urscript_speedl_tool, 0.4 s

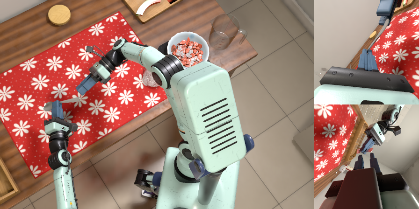R -170 1451 550, -70 24 -67, 27 -78 -56, 22. L -260 1480 498, -15 15 98, 58 81 -4, 3. Camera 1658, 8 94 32, 100 -8 0

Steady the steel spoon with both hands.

speedl(in_tool([0.018, 0.036, -0.012, 0.49, -0.03, -1.50]), a=5) # right
rq_move(195) # right
speedl(in_tool([0.000, 0.000, 0.000, 0.00, 0.00, 0.00]), a=5) # left
rq_move(254) # left
